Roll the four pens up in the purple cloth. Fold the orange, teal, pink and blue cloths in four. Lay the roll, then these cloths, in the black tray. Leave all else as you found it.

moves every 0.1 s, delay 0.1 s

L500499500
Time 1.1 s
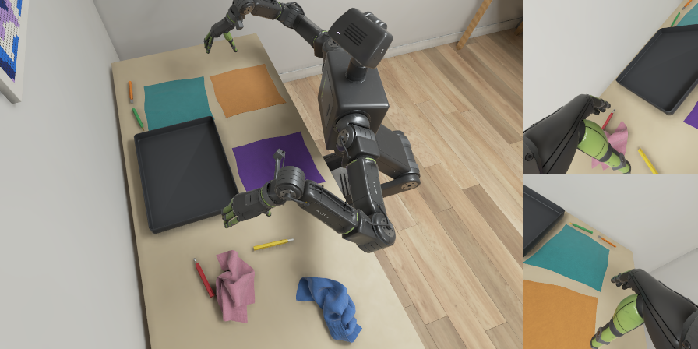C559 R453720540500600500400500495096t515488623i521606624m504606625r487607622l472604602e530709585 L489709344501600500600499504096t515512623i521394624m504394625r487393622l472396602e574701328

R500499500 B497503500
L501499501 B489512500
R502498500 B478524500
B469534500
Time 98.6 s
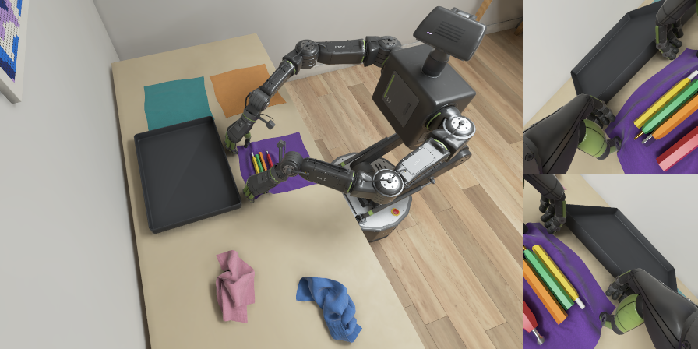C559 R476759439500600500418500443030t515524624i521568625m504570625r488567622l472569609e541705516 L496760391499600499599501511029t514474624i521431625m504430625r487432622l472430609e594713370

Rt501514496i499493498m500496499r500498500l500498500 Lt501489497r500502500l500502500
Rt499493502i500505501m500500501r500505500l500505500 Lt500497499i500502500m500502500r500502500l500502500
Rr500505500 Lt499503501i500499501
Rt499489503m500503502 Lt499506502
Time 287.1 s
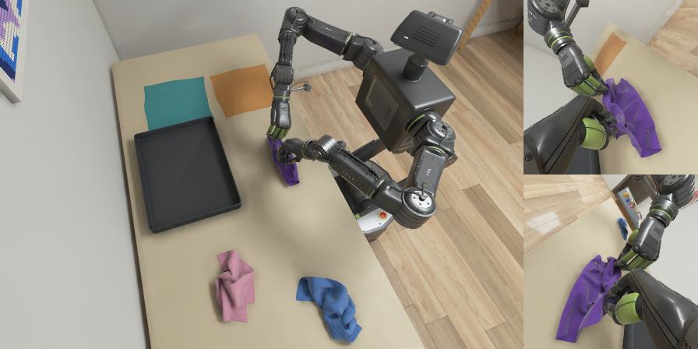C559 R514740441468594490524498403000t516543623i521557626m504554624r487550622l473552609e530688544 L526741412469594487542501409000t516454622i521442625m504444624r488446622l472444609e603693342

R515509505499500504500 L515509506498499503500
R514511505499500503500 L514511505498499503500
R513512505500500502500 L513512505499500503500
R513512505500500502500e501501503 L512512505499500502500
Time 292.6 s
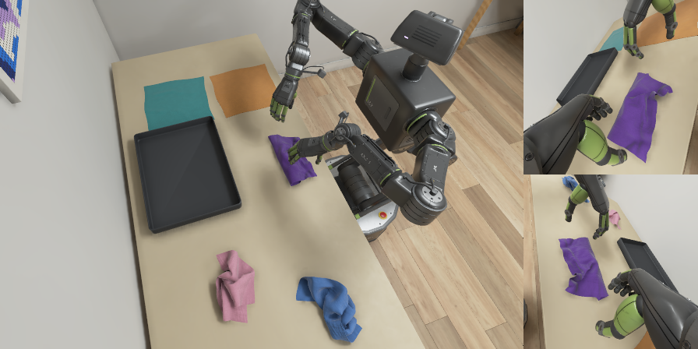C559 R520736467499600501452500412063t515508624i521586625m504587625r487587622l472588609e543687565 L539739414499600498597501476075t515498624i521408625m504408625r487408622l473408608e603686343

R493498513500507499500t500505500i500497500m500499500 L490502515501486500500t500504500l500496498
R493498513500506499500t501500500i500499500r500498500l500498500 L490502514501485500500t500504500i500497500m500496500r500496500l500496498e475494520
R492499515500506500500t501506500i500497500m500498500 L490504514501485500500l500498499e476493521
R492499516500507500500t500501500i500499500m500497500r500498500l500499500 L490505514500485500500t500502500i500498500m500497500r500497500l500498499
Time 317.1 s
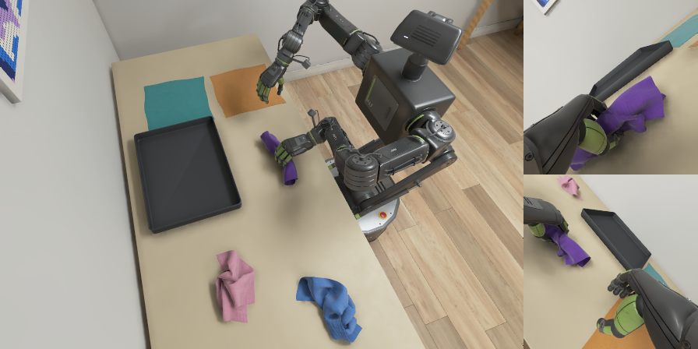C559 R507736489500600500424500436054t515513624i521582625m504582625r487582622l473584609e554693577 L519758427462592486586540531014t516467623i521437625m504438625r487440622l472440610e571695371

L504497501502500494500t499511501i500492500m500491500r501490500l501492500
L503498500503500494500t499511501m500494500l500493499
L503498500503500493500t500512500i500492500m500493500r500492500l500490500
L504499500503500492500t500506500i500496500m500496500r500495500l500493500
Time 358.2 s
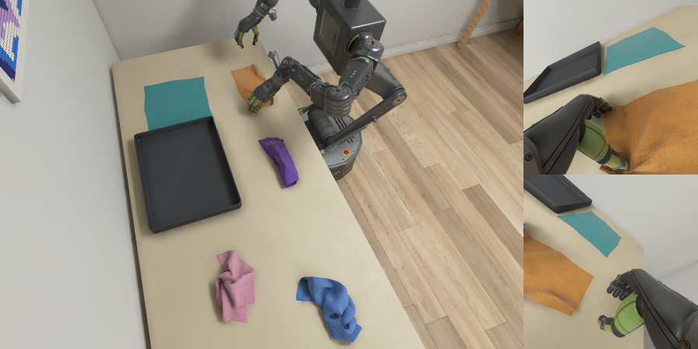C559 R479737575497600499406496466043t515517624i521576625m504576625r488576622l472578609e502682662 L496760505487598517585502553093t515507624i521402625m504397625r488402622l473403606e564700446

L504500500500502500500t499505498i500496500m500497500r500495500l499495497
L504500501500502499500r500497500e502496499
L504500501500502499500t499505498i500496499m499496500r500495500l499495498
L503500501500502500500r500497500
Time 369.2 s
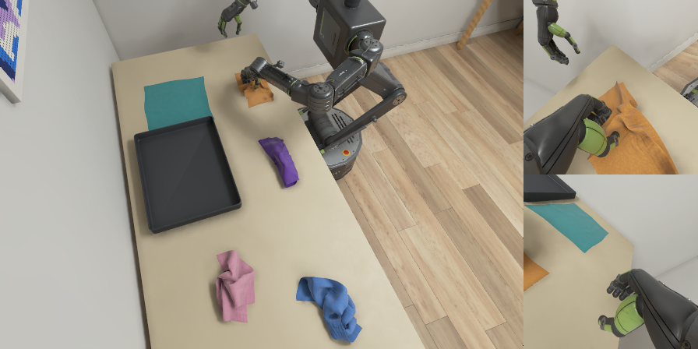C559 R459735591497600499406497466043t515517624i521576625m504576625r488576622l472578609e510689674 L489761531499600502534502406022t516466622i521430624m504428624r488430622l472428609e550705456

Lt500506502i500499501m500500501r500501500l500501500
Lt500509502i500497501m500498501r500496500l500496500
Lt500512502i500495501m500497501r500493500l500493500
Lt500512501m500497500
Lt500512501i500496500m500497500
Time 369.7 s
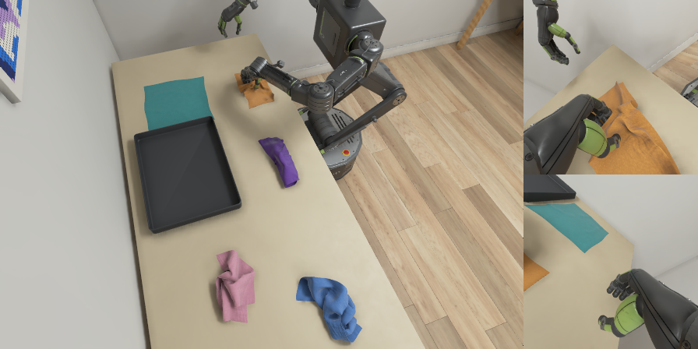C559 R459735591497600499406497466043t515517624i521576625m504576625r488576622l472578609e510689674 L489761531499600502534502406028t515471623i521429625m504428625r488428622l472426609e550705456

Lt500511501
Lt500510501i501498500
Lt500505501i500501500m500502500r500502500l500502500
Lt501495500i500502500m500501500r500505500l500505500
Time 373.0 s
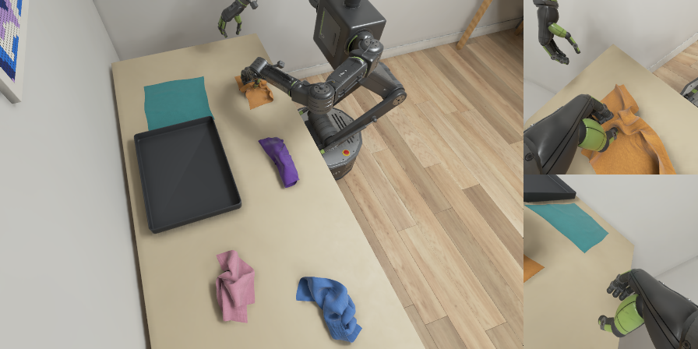C559 R459735591497600499406497466043t515517624i521576625m504576625r488576622l472578609e510689674 L490761531499600502534502406002t516458622i521440625m504440624r488443622l472441609e550705455

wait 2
Lr500501500
hold
L502502499
L502499499r500501500
L502496499
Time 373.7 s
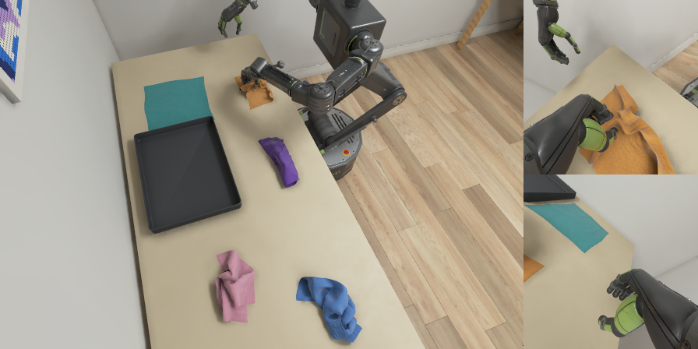C559 R459735591497600499406497466043t515517624i521576625m504576625r488576622l472578609e510689674 L490761530499600502534502406001t516457622i521441624m504441624r488443622l472442609e550705455

L501491499r500501500
L501487499
L502487499e499490501
L502485499
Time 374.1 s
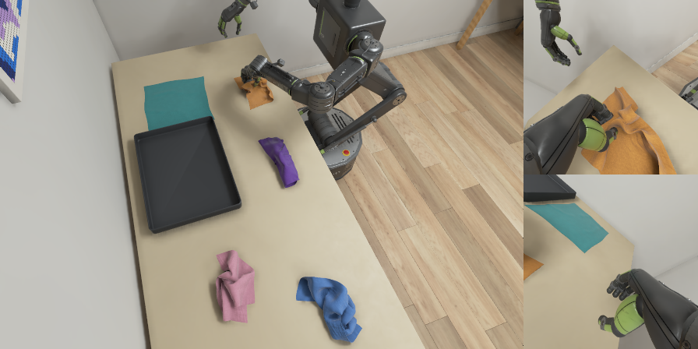C559 R459735591497600499406497466043t515517624i521576625m504576625r488576622l472578609e510689674 L490757530500600501534501406001t516457622i521441624m504441624r488444622l472442609e551702455

L500482499l500501500
L500479498
L499475497
L499474496
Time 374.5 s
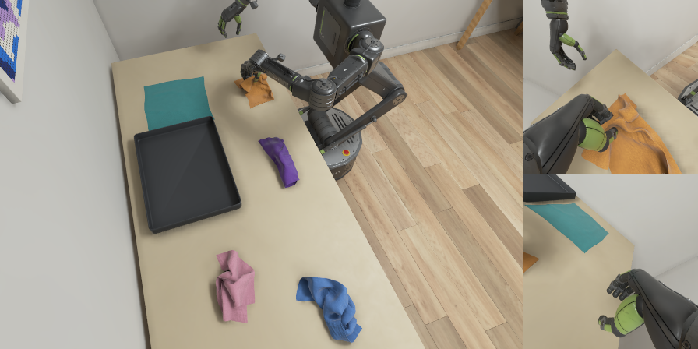C559 R459735591497600499406497466043t515517624i521576625m504576625r488576622l472578609e510689674 L490751530500600501534501406001t516457622i521441624m504441624r488444622l472443609e551700455

L499475496
L498474495
L497475495
L497475495e500487503
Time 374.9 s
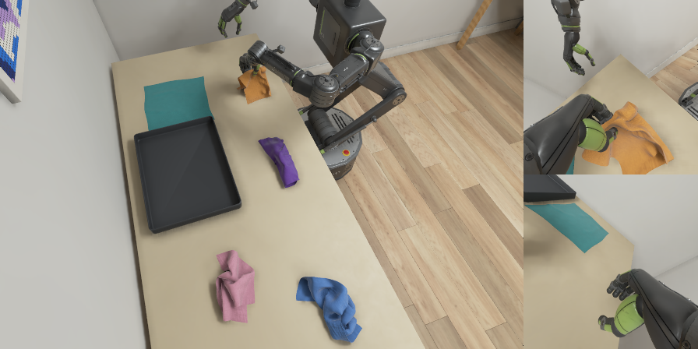C559 R459735591497600499406497466043t515517624i521576625m504576625r488576622l472578609e510689674 L489740528499600501534501406001t516457622i521441624m504441624r488444622l472443609e551696455

L498475495
L499477495
L499482496
L499489498
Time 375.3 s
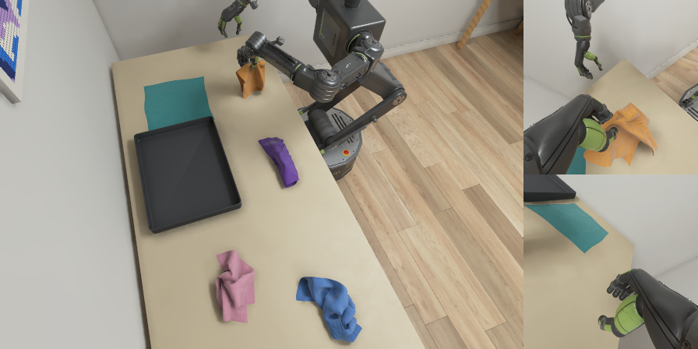C559 R459735591497600499406496466043t515517624i521576625m504576625r488576622l472578609e510690674 L487729526499600501534501406001t516457622i521441624m504441624r488444622l472443609e551690456

L500495499
hold
hold
hold
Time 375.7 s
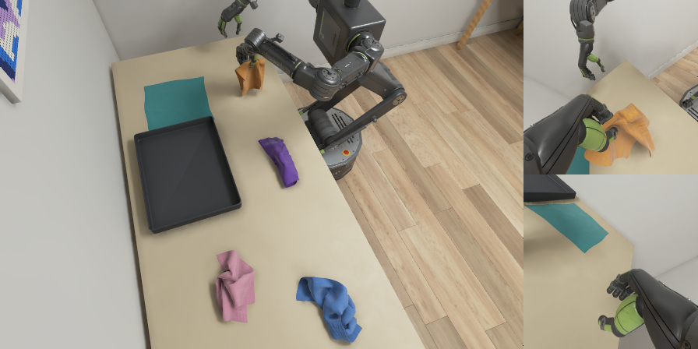C559 R459735591497600499406497466043t515517624i521576625m504576625r488576622l472578609e510690674 L486727525500600501534501406001t516457622i521441624m504441624r488444622l472443609e551690456

hold
hold
hold
hold
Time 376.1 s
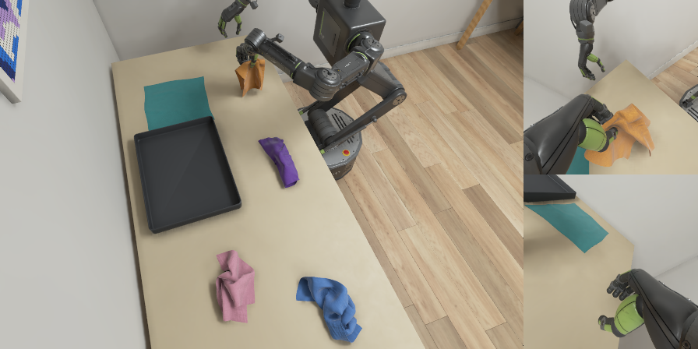C559 R459735591497600499406497466043t515517624i521576625m504576625r488576622l472578609e510690674 L487727525500600501534501406001t516457622i521441624m504441624r488444622l472443609e551690456

hold
hold
hold
hold
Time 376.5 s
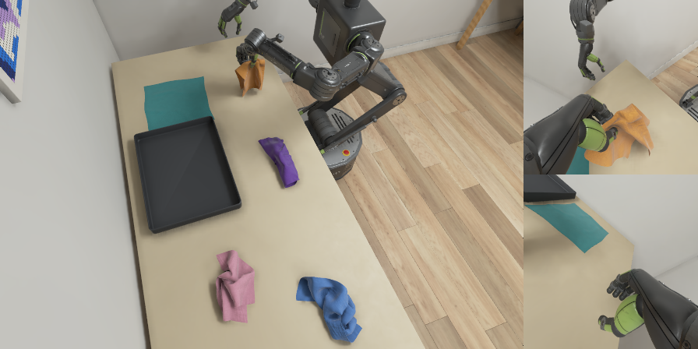C559 R459735591497600499406497466043t515517624i521576625m504576625r488576622l472578609e510690674 L487727525500600501534501406001t516457622i521441624m504441624r488444622l472443609e551690456

hold
hold
hold
hold
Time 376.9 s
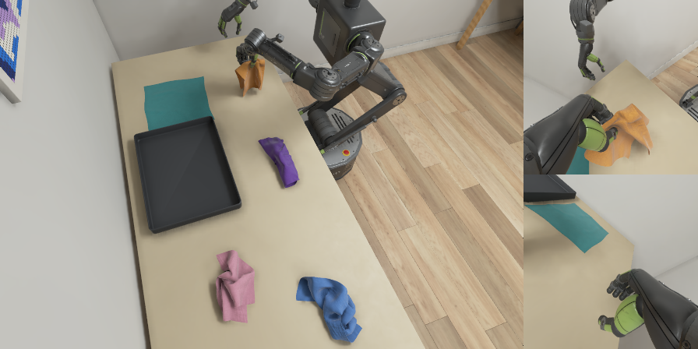C559 R459735591497600499406497466043t515517624i521576625m504576625r488576622l472578609e510690674 L487727525500600501534501406001t516457622i521441624m504441624r488444622l472443609e551690456

R501499498499496501500
R502500496498492501500
R503501495498489502500e505502506
R503501494497486503500e506502506
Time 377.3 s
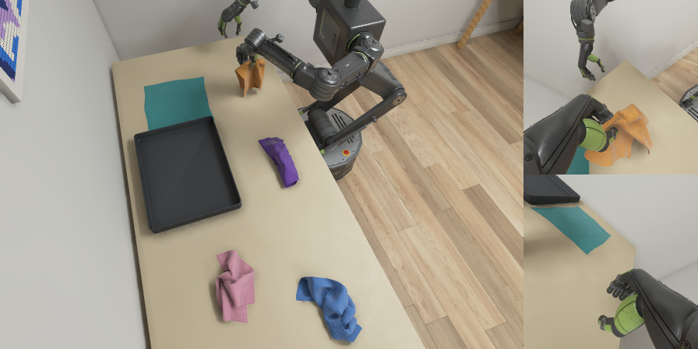C559 R459735591496600497408495461043t515517624i521576625m504576625r488576622l472578609e511690675 L487727525500600501534501406001t516457622i521441624m504441624r488444622l472443609e551690456

R503502493496484503500
R502502493496483503500
R502502493496483503500
R503502492497484502500
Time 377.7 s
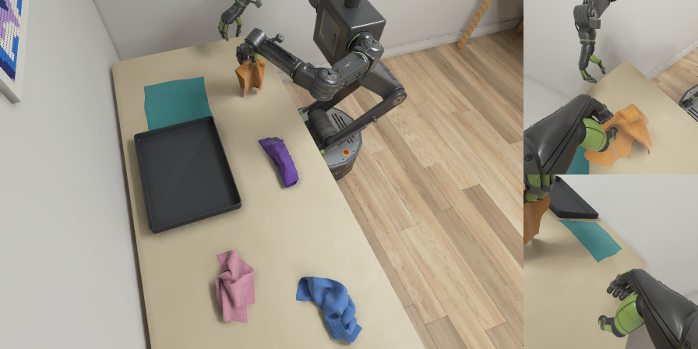C559 R459736588493599491420489441043t515517624i521576625m504576625r488576622l472578609e513692677 L487727525500600501534501406001t516457622i521441624m504441624r488444622l472443609e551690456

R503502493497484502500
R503502493496483503500
R503502493496483503500
R503502493496484503500
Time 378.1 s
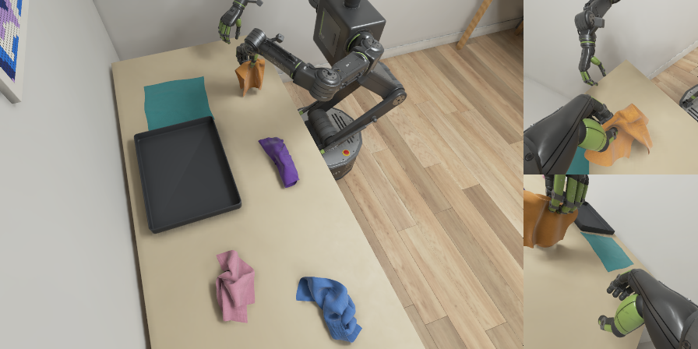C559 R460738584493599484438483424043t515517624i521576625m504576625r488576622l472578609e514695679 L487727525500600501534501406001t516457622i521441624m504441624r488444622l472443609e551690456

R502502493496484503500
R502502493497484503500
R502502493497483503500
R502502493497483503500
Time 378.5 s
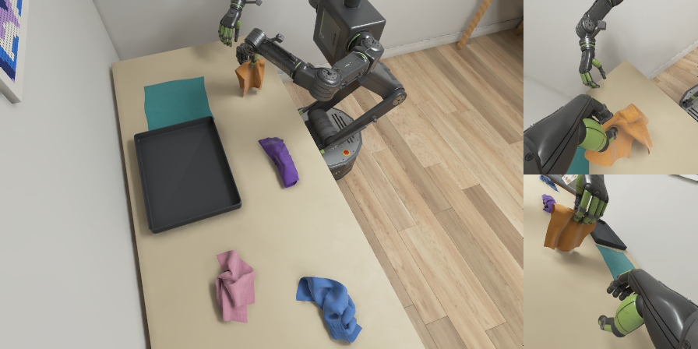C559 R461739581494597478458477412043t515517624i521576625m504576625r488576622l472578609e513697678 L487727526500600501534501406001t516457622i521441624m504441624r488444622l472443609e551690456

R503502493496484503500
R503502493496484503500
R502501494497487502500
R501501496498490501500
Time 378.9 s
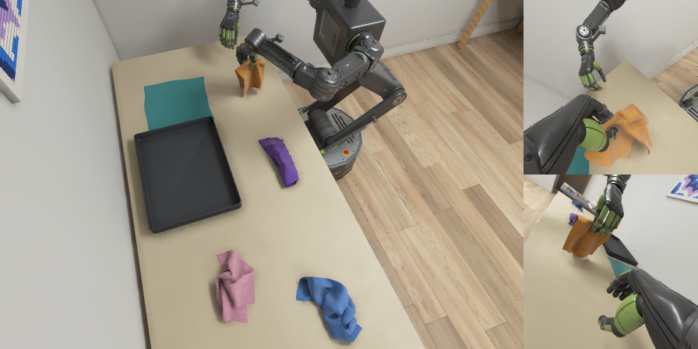C559 R461741578496596471482471406043t515517624i521576625m504576625r488576622l472578609e510700676 L487727526500600501534501406001t516457622i521441624m504441624r488444622l472443609e551690456

R501500498499495501500
R502499499
hold
hold
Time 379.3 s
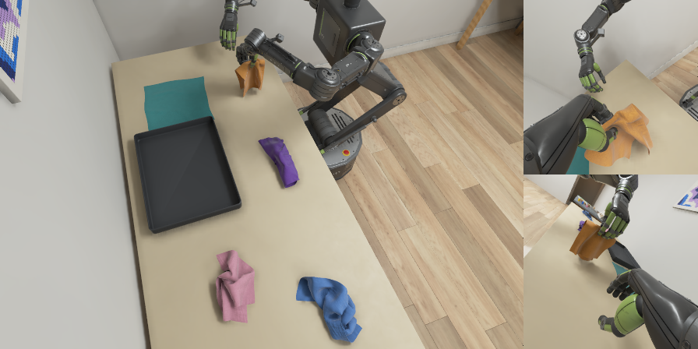C559 R461741577498595469491469405043t515517624i521576625m504576625r488576622l472578609e509702674 L486727525500600501534501406001t516457622i521441624m504441624r488444622l472443609e551690456

hold
R499498504501500500500 L501499502
R497497509 L501500505
R495497515502501500500e505497505 L501501508
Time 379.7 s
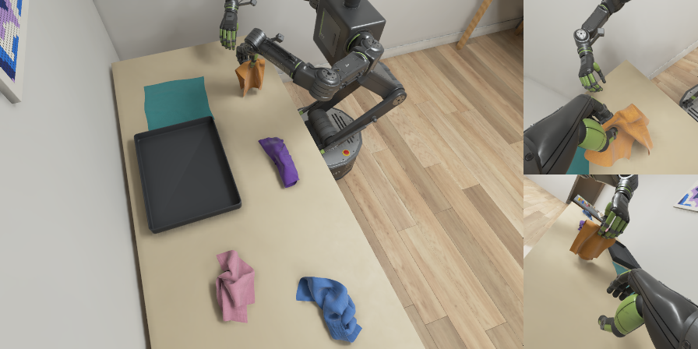C559 R461741578498595470491470405043t515517624i521576625m504576625r488576622l472578609e509702674 L487727526500600501534501406001t516457622i521441624m504441624r488444622l472443609e551690457

R494497520503502500500e506494505 L500502510
R493496522503502500500e506497506 L499503511
R493496522504502500500 L499504510499500500500
R492496521504502500500 L498503510498500500500
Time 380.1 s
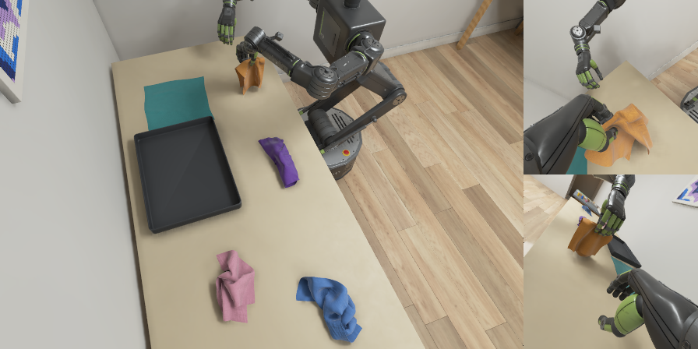C559 R457740588497597474488474404043t515517624i521576625m504576625r488576622l472578609e512700678 L486729531499600500534501406001t516457622i521441624m504441624r488444622l472443609e548689459

R493496521503502499500 L498505510498500499500
R493495521503502500500 L498504510
R493495521503502500500 L498505510498500500500
R493496521503502500500 L499505510498500499500
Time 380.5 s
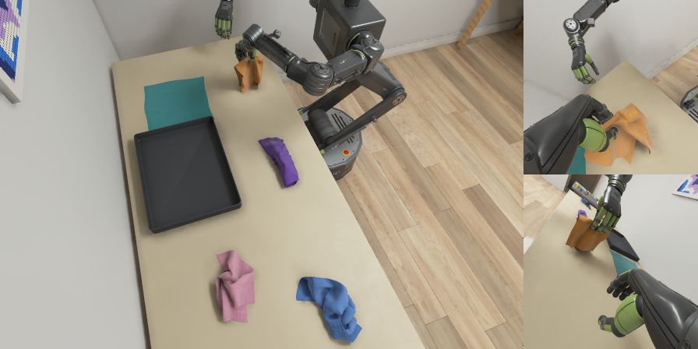C559 R454739597497597478485478404043t515517624i521576625m504576625r488576622l472578609e514700679 L485731535500600498534498406001t516457622i521441624m504441624r488444622l472443609e546689462

R493496520503502500500 L499505509498500499500
R494497516503501500500 L498507508498500499500
R497497511502501499500 L498507508498500500500
R499498506 L499507509497500500500
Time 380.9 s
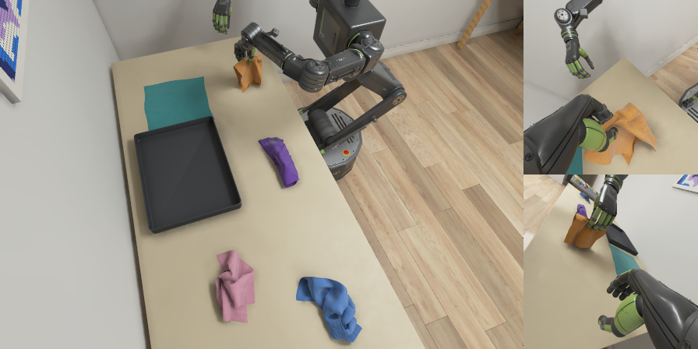C559 R451738605497598482483482403043t515517624i521576625m504576625r488576622l472578609e516700680 L484734539502600495533494406001t516457622i521441624m504441624r488444622l472443609e542689465

R501498502501500500500 L499507508497500499500e493496511
Re501498500 L499507508497500499500
L499507508498500499500
R501498498 L499507508498500499500i500509497
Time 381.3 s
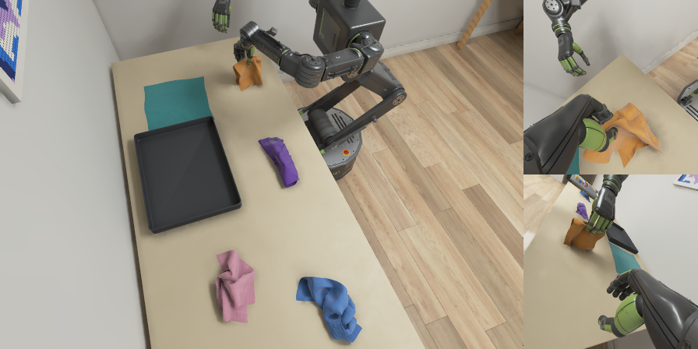C559 R451737606497598483482482403043t515517624i521576625m504576625r488576622l472578609e516700681 L483738543504599490533489406001t516457622i521441624m504441624r488444622l472443609e539688471

L499508508497500499500
L499508508497500500500
L499508508498500500500
L499507508498500499500
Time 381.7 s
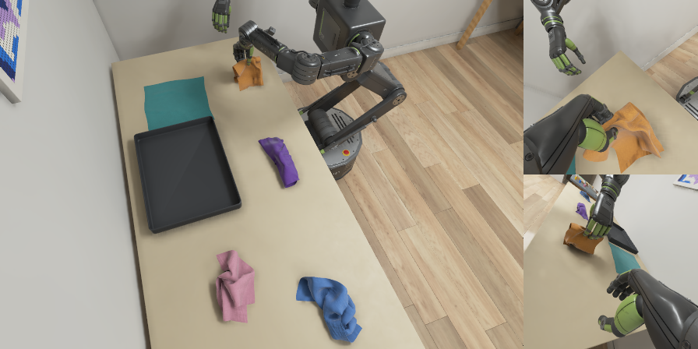C559 R451737606497598483482483403043t515517624i521576625m504576625r488576622l472578609e516700680 L482742547505599486533485407001t516457622i521441624m504441624r488444622l472443609e536689475

L498507508497500499500
L498508508497500499500r500501500
L499508507497500499500
L499508507497500499500
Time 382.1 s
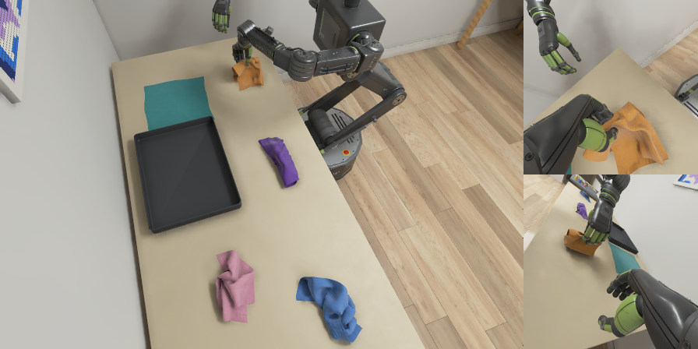C559 R451737606497598483482483403043t515517624i521576625m504576625r488576622l472578609e516700680 L481746550506598482533481407001t516457622i521441624m504441624r488444622l472443609e534689479

L499508508
L499508508498500499500
L499508508497500499500
L499507508497500500500
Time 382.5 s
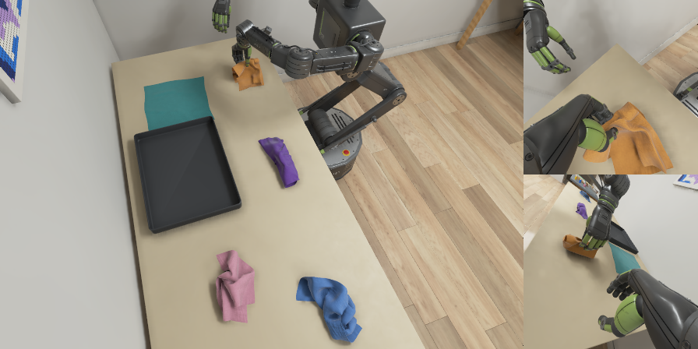C559 R451737606497598483482483403043t515517624i521576625m504576625r488576622l472578609e516700680 L480749553508597478533477408001t516457622i521441624m504441624r488445622l472443609e531690483

L499507508497500500500
L500508507497500499500e495499514
L500508508497500499500
L499507508498500499500
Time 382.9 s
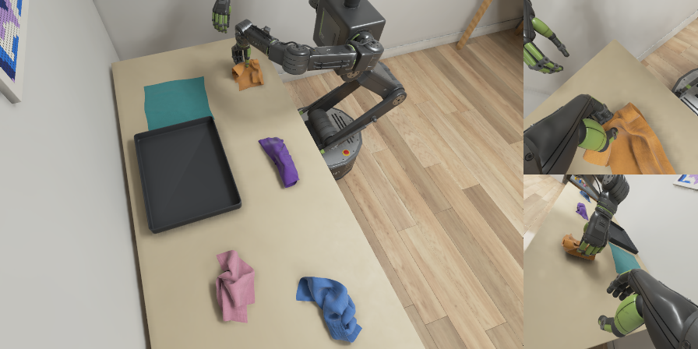C559 R451737606497598483482483403043t515517624i521576625m504576625r488576622l472578609e516700680 L479753557509596474532472410001t516458622i521442624m504441624r488445622l472443609e529691489

L499508508498500499500
L499507508497500499500
L499506509e495508513
L500505510498500500500e495511512
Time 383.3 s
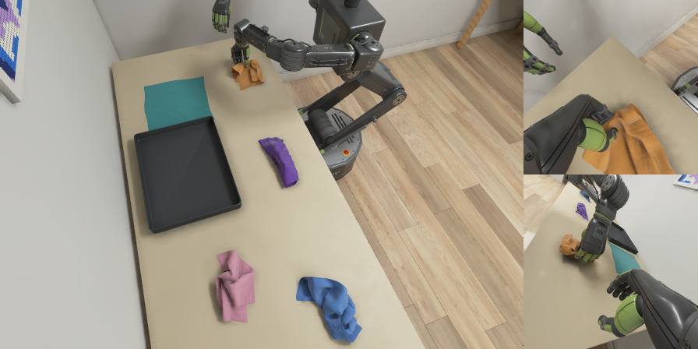C559 R451737606497598483482483403043t515517624i521576625m504576625r488576622l472578609e516700680 L478757560511595470532468411001t516458622i521442624m504441624r488445622l472443609e527692495

L500504510498500499500e496509513
L500502508e496507512
L500501506e498507507
L501500503e499506503
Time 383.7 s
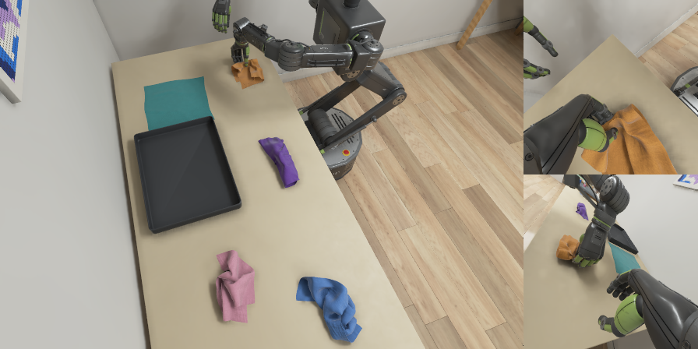C559 R451737606497598483483483403043t515517624i521576625m504576625r488576622l472578609e516700680 L478759564512594468531466411001t516458622i521442624m504441624r488445622l472443609e525696500

Le499501503
hold
hold
hold
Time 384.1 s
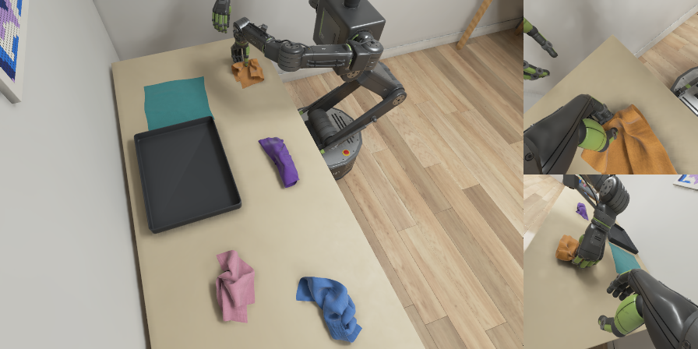C559 R451737606497598483482483403043t515517624i521576625m504576625r488576622l472578609e516700680 L478759565512594468531466411001t516458622i521442624m504441624r488445622l472443609e525697500

hold
L501499500501500501500
L500499501502500501500t501489496i499508498e500508498
L500499501503500501500t501491497i499507498e500513496
L500499501504499502500t501492497i499506498m500502499e500510495
L501498502505499502500t501496499i500504499m500501500r500499500l500498500
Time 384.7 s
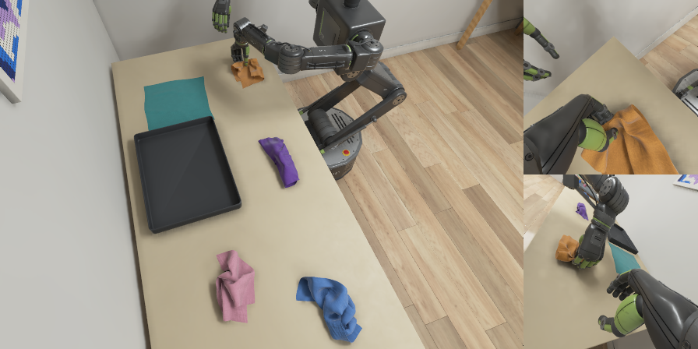C559 R451737606497598483482483403043t515517624i521576625m504576625r488576622l472578609e516700680 L477759566511595470532469410001t516458622i521442625m504442624r488445622l472443609e525700499

L501498503505500502500t500505501i500499500m500498501r500495500l500494500
L500498503505500502500t500511502i500496501m500496501r500492500l500493500
L500499502504500502500t499513502i500493501m500494501r500491500l500492500
L500499502504500502500i500494500m500495500
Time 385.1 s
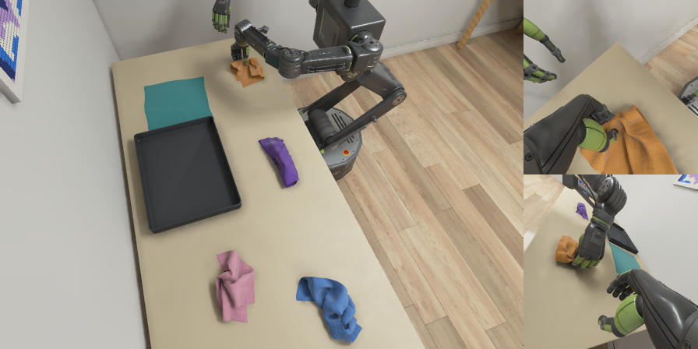C559 R451737606497598483483483403043t515517624i521576625m504576625r488576622l472578609e516700680 L477758568508597478533477409010t515464624i521439625m504439625r488439622l472437609e525702496

L500499502505500502500t500506501i500495500m500496500r500495500l500495500
L500498502505500502500t500504500m500497500l500496500
L500498502505500502500t500505500i500496500m500496500r500496500l500495500
L500498503505500502500
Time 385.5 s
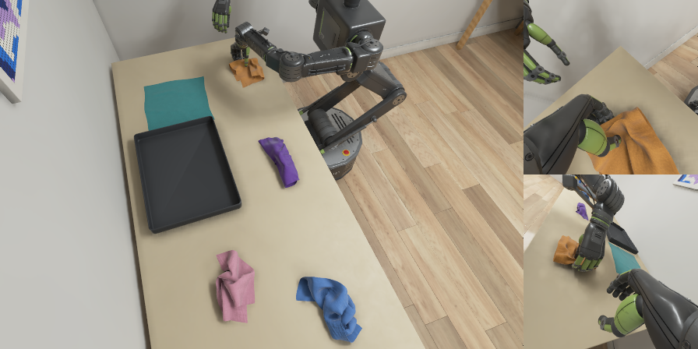C559 R451737606497598483482483403043t515517624i521576625m504576625r488576622l472578609e516700680 L476758569506599484534483407023t515472625i521434625m504434625r488433622l472432609e526703494

L500499503506500502500t500504500i500496500m500496500r500496500l500496500
L500498502506500502500
L500498502505500502500t500503500i500496500m500496500r500496500l500497500
L500498503505500502500
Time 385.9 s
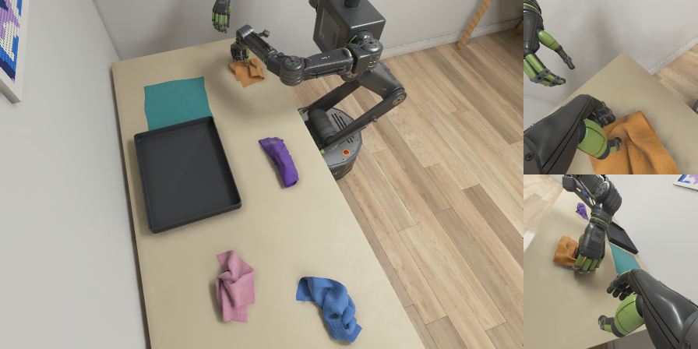C559 R451737606497598483482483403043t515517624i521576625m504576625r488576622l472578609e516700680 L476758570503600492534492406032t515477625i521430625m504430625r487429622l472427609e527706491

L500498503504500502500t500503500i500497500m500497500r500497500l500497500
L500498503503500502500
L500498503502500501500t500503500i500498500m500498500r500498500l500498500
L499497503
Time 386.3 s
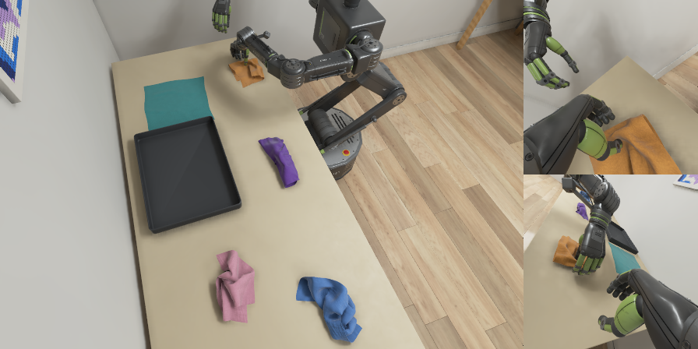C559 R451737606497598483482483403043t515517624i521576625m504576625r488576622l472578609e516700680 L475758572500600498534499406038t515480624i521426625m504426626r487425622l472424609e527708490

L499496504501500500500l500499500
L499495505m500499500
L500495505t501501500i500499500r500499500l500498500
L500494504
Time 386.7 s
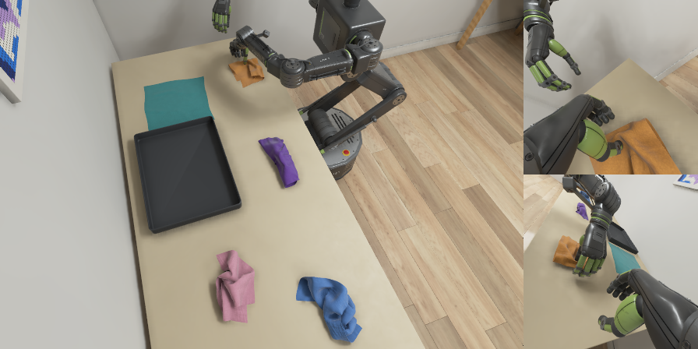C559 R451737606497598483482483403043t515517624i521576625m504576625r488576622l472578609e516700680 L474757575500600500534500406042t514482624i521425625m504425626r487424622l472423609e527708492

L500493502t500502500i500498500m500498500r500498500l501498500
L501491499t500502500
L503488495t500503500i500498500m500497500r500497500l500498500
L504486492i500498500
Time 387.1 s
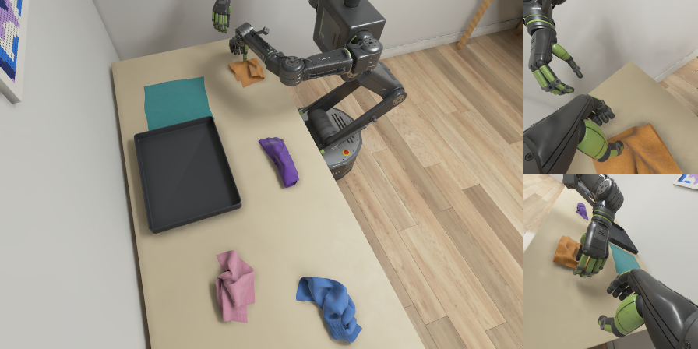C559 R451737606497598483482483403043t515517624i521576625m504576625r488576622l472578609e516700680 L474754575500600500534500406045t515483624i521423625m504423626r487423622l473420609e526707492

L504486490t500502500i500498500l500498500
L505487489
L505488487e504492490
L506488484e504491489
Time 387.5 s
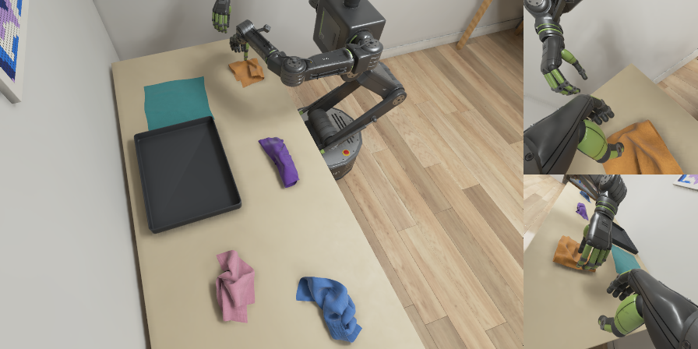C559 R451737606497598483483483403043t515517624i521576625m504576625r488576622l472578609e516700680 L476748571500600500534500406049t515485624i521421625m504421626r487420622l473418609e528703487

L507487481
L507487480
L506488479
L506489478
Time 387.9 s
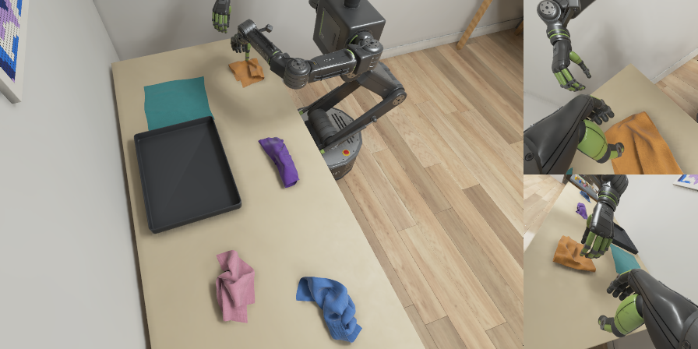C559 R451737606497598483482483403043t515517624i521576625m504576625r488576622l472578609e516700680 L478744564500600500534500406049t515485624i521421625m504421626r487420622l473418609e531701482

R501499500 L506491478
L506493482
L504494487
L503496493
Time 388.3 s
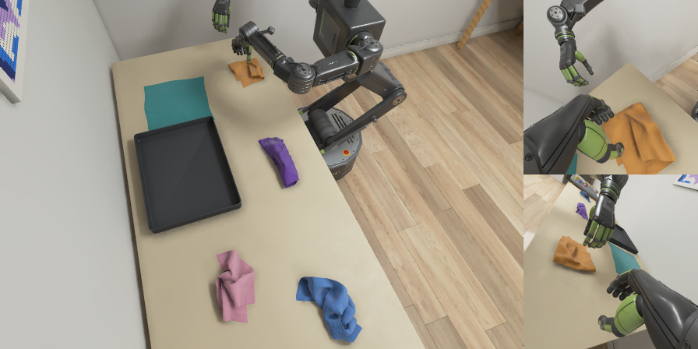C559 R451737606497598483483483403043t515517624i521576625m504576625r488576622l472578609e516700680 L480740555500600500534500406049t515485624i521421625m504421626r487420622l473418609e535701474

hold
hold
hold
L500501494499500501500t500499500i500501500m500501500r500501500l500501500
L500503488497500502500r500504500l500504500
